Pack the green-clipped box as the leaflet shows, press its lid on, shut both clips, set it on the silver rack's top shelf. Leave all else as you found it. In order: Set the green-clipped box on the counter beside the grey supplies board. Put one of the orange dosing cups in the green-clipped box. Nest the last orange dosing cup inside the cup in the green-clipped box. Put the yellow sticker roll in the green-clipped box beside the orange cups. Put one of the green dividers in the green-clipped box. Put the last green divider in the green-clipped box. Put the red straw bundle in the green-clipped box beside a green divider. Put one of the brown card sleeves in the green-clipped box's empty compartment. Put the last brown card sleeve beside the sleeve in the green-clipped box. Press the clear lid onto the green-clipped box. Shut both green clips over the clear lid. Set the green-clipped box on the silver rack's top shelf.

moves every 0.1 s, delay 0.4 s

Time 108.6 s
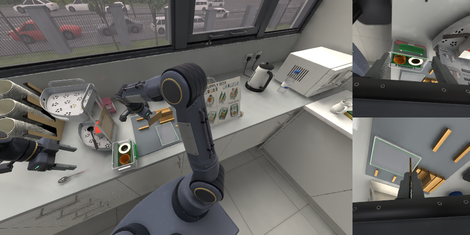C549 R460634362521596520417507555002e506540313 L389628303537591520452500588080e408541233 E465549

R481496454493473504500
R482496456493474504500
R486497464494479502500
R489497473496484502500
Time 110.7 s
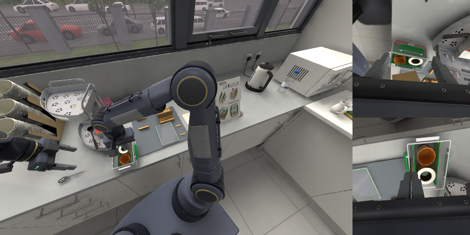C549 R441634319498600506405500468002e511537308 L389628303537591520452500588080e408541233 E465549

R501509499
R501513499
R502516499
R502519500
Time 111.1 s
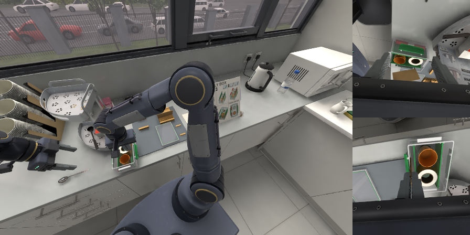C549 R442636319498600506405500468002e511538309 L389627303537591520452500588080e408541233 E465549

R501521500
R501523500
R501520499
R501515499
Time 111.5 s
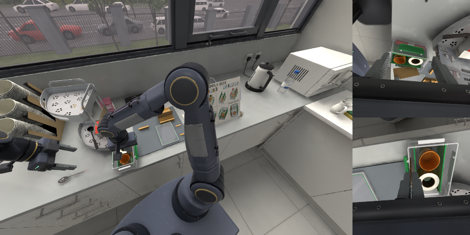C549 R442642319498600506405500468002e508539310 L389628303537591520452500588080e408541233 E465549

R501508500
hold
R501500500
hold
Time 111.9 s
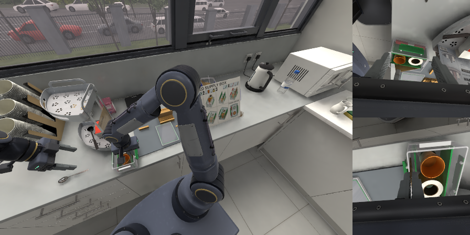C549 R442651319498600506405500468002e503541312 L389628303537591520452500588080e408541233 E465549

R501499499501500500529
hold
hold
hold
hold
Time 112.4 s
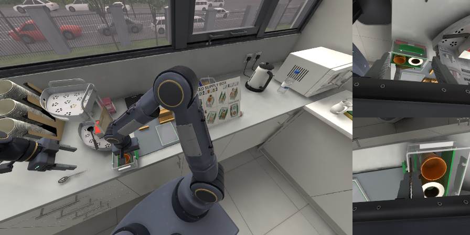C549 R442652319498600506405500468002e502542312 L389628303537591520452500588080e408541233 E465549

hold
R502498500
R502487503500501500500
R504475508501505500500
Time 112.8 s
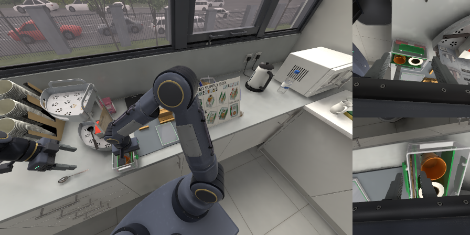C549 R442652319498600507405500468031e501542312 L389628303537591520452500588080e408541233 E465549

R510475524503514499500
R516482540506523497500
R520490551507528496500
R521493554508531496500
R522496555508531496500
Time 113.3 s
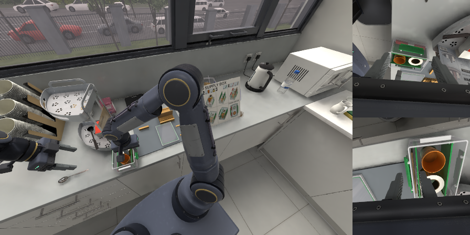C549 R443645323499600509403501476031e506539311 L389628303537591520452500588080e408541233 E465549

R521496553508530497500
R522496553508531497500
R521496552508530496500
R521496552509530496500
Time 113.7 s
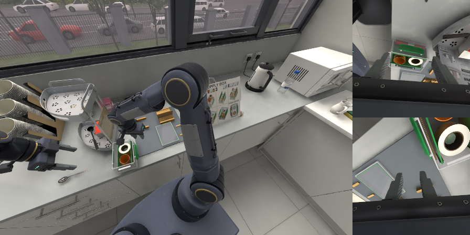C549 R450642342509598516401506513031e507539311 L389628303537591520452500588080e408541233 E465549

R521496552509530496500
R522495551508530497500e484518519
R521496548507528497500e485521522
R517497539506523497500
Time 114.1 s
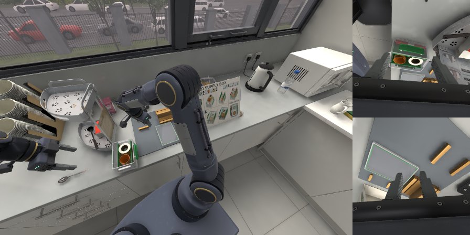C549 R459641364522596520416508554031e502542314 L389628303537591520452500588080e408541233 E465549

R513497531506519498500
R509497520504513499500
R506498512503508499500
R503499506
